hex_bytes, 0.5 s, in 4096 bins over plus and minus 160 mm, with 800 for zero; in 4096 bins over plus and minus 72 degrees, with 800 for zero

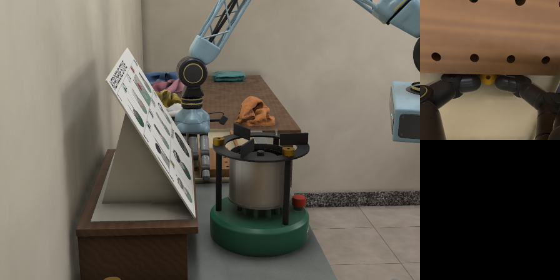R -50 554 1586, 1 100 -5, 8 -5 -100, 18, tips 0 -24 157, 30 115 165, 0 17 159, -30 115 165. Base. Camera 1369, 0 29 96, 100 0 0

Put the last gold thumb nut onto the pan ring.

80282D502800800800FBA80080F7FF8007B982A80080281080079C83D800800800
